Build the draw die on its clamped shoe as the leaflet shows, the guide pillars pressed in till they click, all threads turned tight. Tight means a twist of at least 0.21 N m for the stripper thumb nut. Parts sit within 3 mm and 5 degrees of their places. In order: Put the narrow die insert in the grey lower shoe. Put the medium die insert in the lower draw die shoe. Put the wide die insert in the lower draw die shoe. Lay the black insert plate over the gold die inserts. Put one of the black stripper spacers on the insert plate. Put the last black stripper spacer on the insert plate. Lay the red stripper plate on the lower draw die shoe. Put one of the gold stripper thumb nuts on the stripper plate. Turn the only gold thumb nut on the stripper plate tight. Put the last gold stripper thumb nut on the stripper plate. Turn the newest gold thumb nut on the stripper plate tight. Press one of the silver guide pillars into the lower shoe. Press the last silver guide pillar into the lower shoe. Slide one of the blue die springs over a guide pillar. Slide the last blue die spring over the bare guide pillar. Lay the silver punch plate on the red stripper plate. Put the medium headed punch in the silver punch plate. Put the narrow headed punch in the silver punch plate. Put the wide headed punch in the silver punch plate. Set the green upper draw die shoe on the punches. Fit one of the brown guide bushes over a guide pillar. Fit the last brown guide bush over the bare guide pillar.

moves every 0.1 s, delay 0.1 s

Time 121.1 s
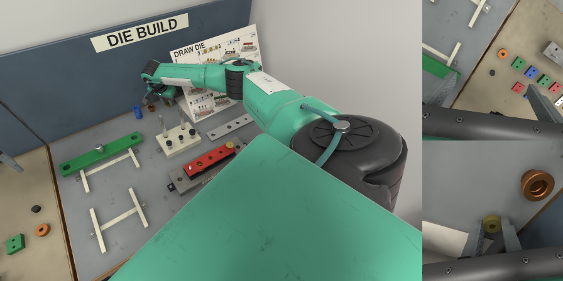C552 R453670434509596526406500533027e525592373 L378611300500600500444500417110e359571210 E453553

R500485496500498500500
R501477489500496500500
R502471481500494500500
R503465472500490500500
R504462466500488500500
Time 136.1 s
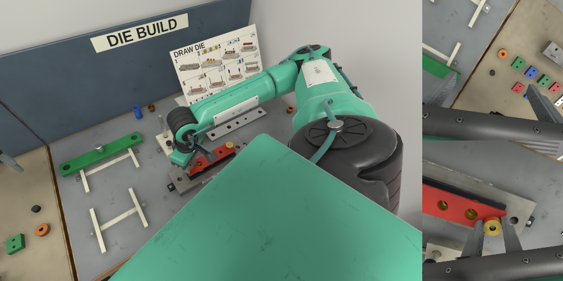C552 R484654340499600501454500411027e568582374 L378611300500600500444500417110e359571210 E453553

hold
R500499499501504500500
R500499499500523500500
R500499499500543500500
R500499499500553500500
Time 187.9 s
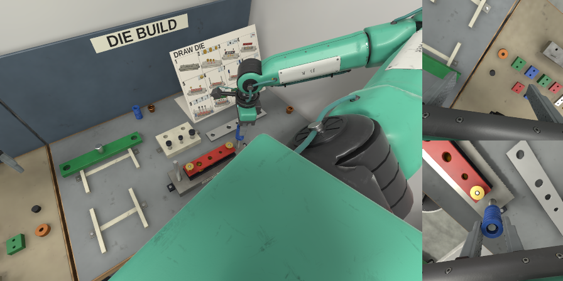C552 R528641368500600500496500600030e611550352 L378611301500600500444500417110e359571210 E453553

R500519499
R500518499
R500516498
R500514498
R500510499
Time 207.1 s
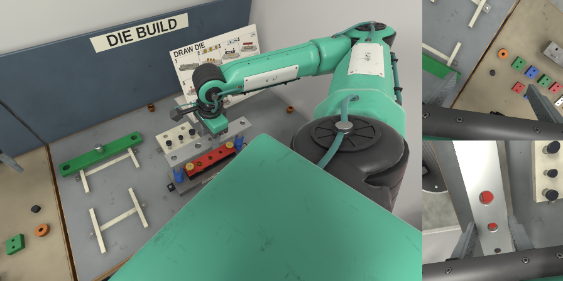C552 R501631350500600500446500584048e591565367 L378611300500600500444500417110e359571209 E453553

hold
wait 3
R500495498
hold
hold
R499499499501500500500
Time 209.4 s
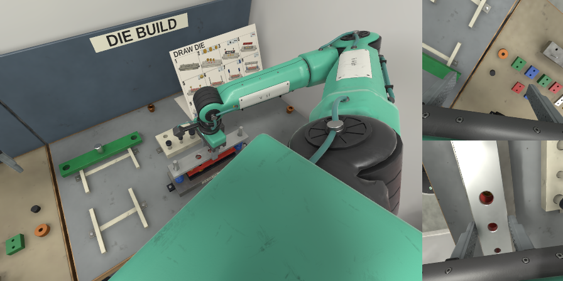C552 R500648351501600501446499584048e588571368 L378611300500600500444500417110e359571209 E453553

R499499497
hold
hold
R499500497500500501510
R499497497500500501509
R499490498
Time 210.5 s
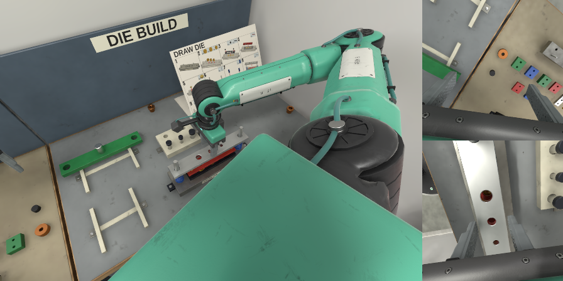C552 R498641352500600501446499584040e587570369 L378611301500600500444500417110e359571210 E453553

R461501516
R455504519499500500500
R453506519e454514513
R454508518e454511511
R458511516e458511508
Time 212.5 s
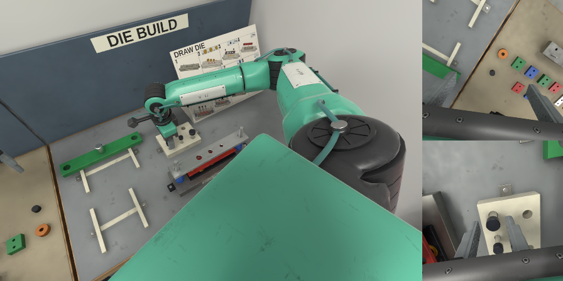C552 R462658367500600500446500584040e553586376 L378611300500600500444500417110e359571210 E453553

hold
R501499499500500500460
hold
hold
hold
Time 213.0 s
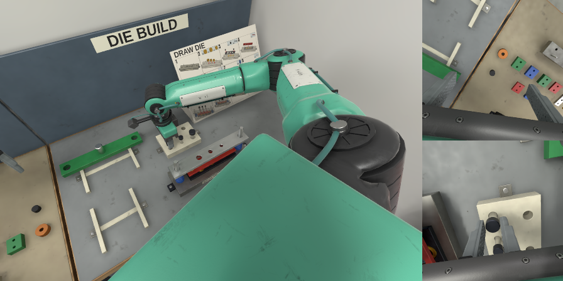C552 R462658367500600500446500584021e553586376 L378611300500600500444500417110e359571210 E453553

R500498499
R500492499
R500484499
R501478499
R501474498
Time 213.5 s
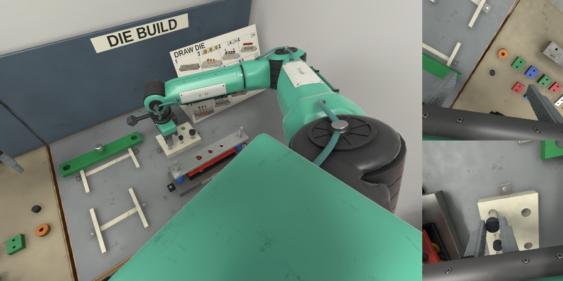C552 R462653367500600500446500584021e554584376 L378611300500600500444500417110e359571210 E453553

R503472497
R507471496
R518471492
R530472486
R539475483
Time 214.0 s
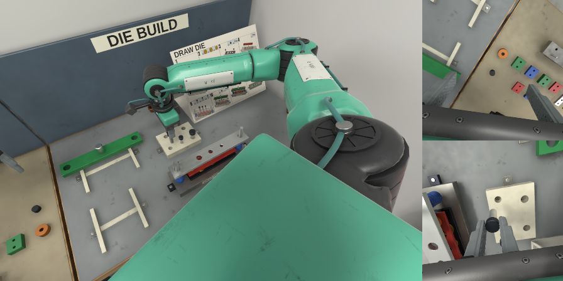C552 R470639364500600500446500584021e562578376 L378611300500600500444500417110e360571210 E453553

R543478481
R545482479
R545485479
R543490480
R539495482
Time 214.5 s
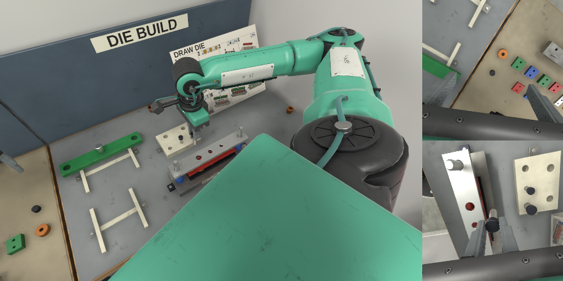C552 R492630354500600501446499584021e584569371 L378611300500600500444500417110e359571210 E453553

R527500487
R516504492
R507504496
hold
hold
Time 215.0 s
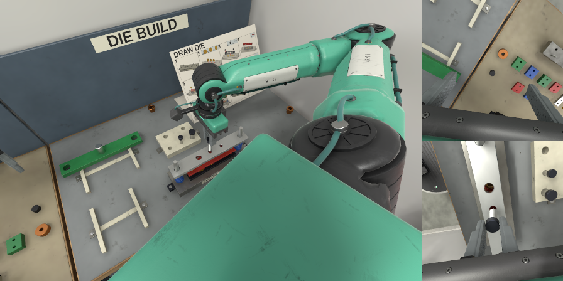C552 R501631351500600500446500584021e592566367 L378611301500600500444500417110e359571210 E453553

hold
hold
R500501498
R499503499499500499500
R500504499
R500504499
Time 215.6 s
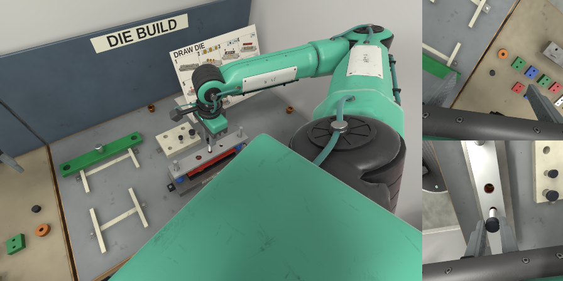C552 R501633351501600499446501584021e591567367 L378611301500600500444500417110e359571210 E453553

R500504499
R500504499
R501504498
R500504498
R500504499
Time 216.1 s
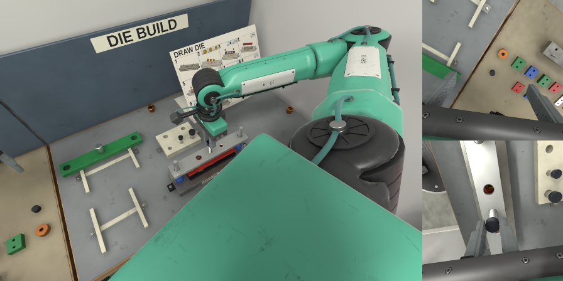C552 R501636351501600499446501584021e590568367 L378611301500600500444500417110e359571210 E453553

R500505499
R500504499
R500504498
R500504498
R500504499
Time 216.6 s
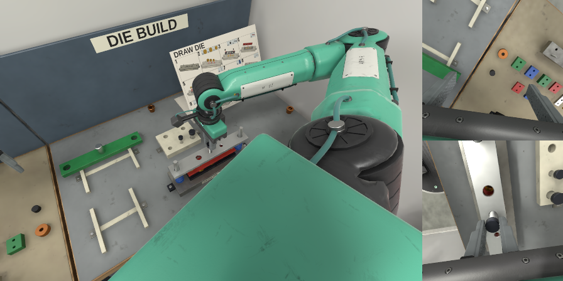C552 R501639351501600499446501584021e590569367 L378611301500600500444500417110e359571210 E453553

R500504499
R500504498
R500504498e496499502
R500504499
R500504499
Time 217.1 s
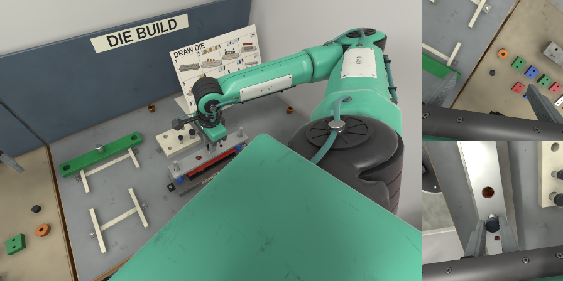C552 R501641351501600499446501584021e590569368 L378611301500600500444500417110e359571210 E453553

R500504498
R500504498
R500504499
R500504499
R500504498
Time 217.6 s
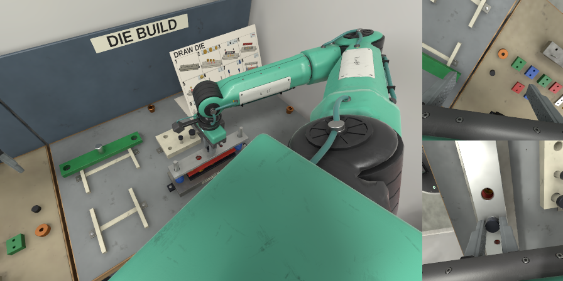C552 R501644351501600499446501584021e589570368 L378611301500600500444500417110e359571210 E453553

R500504498
R500504499
hold
R500500498
hold
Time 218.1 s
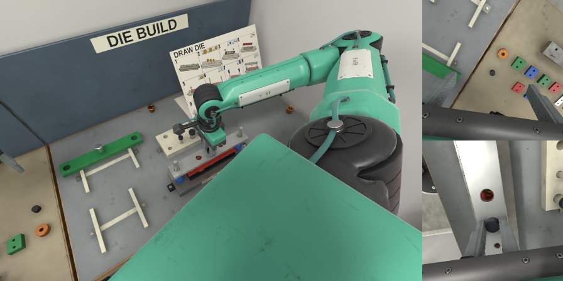C552 R501646351501600499446501584021e589570368 L378611301500600500444500417110e359571210 E453553

hold
R500499498500500500510
R500497498
R500492499
R500486500
R499483500
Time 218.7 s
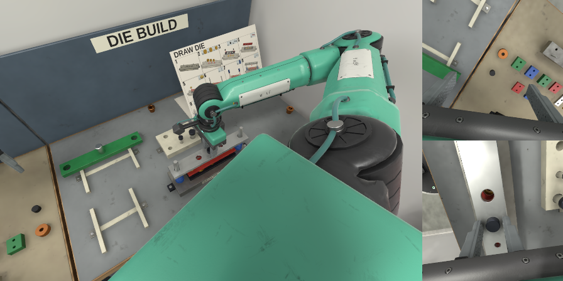C552 R501644351501600499446501584031e589570368 L378611301500600500444500417110e359571210 E453553

R496484502500500500505
R489489508
R480496515
R472504522
R466508527
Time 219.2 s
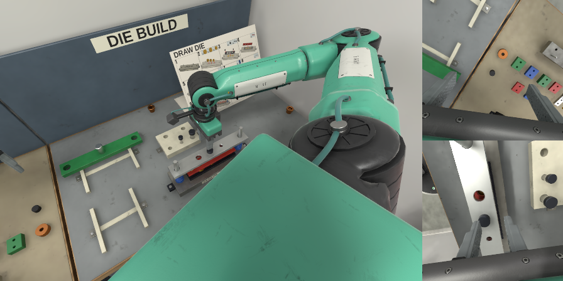C552 R494639356501600499446501584036e583572371 L378611301500600500444500417110e359571210 E453553

R464510529
R464512528e465512511
R468514525501500501500e467509509
R474515521
R483513513
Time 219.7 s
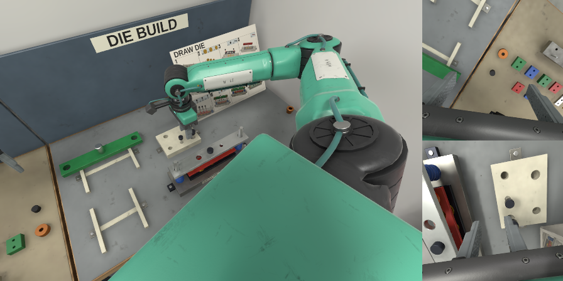C552 R476646371501600499446501584036e567577375 L378611300500600500444500417110e359571210 E453553

R491511506
R497506502
hold
hold
R500504499501500501500
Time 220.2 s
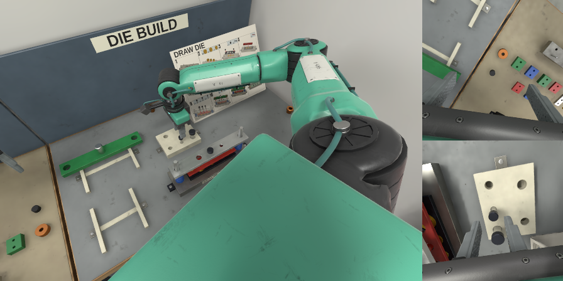C552 R473650374501600499446501584036e564579376 L378611300500600500444500417110e359571210 E453553

R500509499
R501513498501500500500
R501515499
R500513499
R500509499
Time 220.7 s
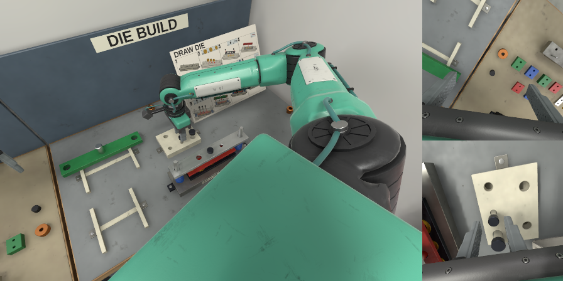C552 R473656374500600501446500584036e564582375 L378611300500600500444500417110e359571210 E453553

R501504498
hold
R500499499
R500499499500500500464
hold
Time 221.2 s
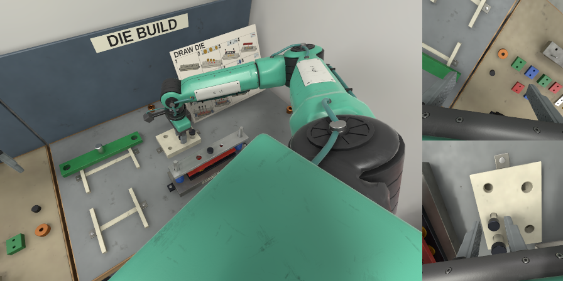C552 R473658374500600501446500584036e563582375 L378611300500600500444500417110e359571210 E453553

hold
hold
R500498499
R500492499
R500484499
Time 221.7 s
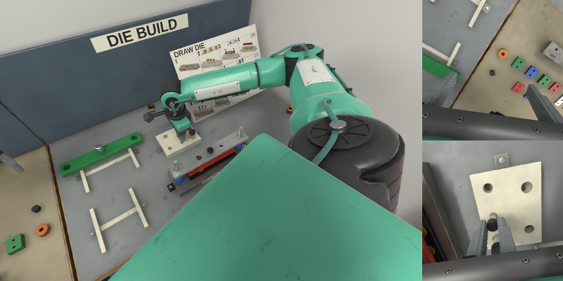C552 R473657374500600500446500584017e564582375 L378611300500600500444500417110e359571210 E453553

R500478499
R501475499
R503473498
R507472496
R518471491
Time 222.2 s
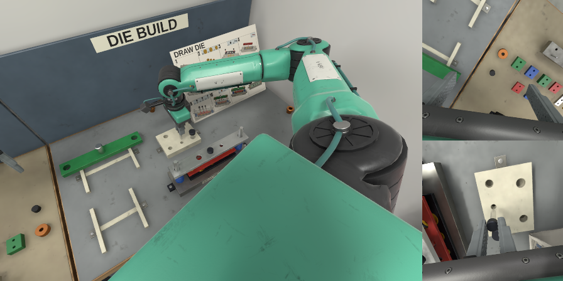C552 R474645373500600501446500584017e566577375 L378611300500600500444500417110e359571210 E453553

R529471486
R538474481
R542478479500500500500
R544483478
R544486478
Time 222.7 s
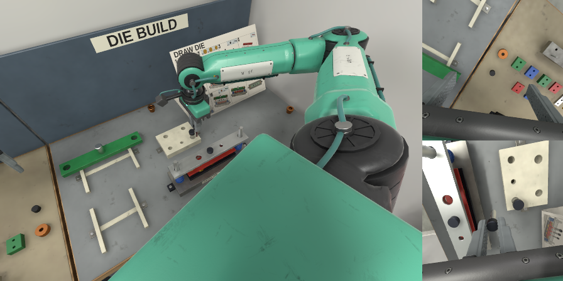C552 R493632365499600501446499584017e586568370 L378611300500600500444500417110e359571210 E453553

R542490479
R537494482
R526500487
R515504491
R506503496
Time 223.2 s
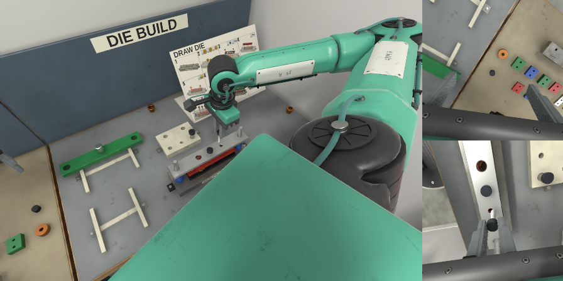C552 R510631357500600501446499584017e601561361 L378611301500600500444500417110e359571210 E453553

R502500498
hold
R500499498
hold
R500501499499500499500
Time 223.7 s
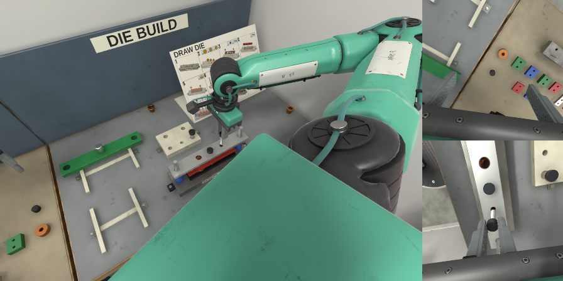C552 R510631357500600501446499584017e602560361 L378611301500600500444500417110e359571210 E453553

R500503500498500498500
R500505499
R500505499
R500504499
R500504499
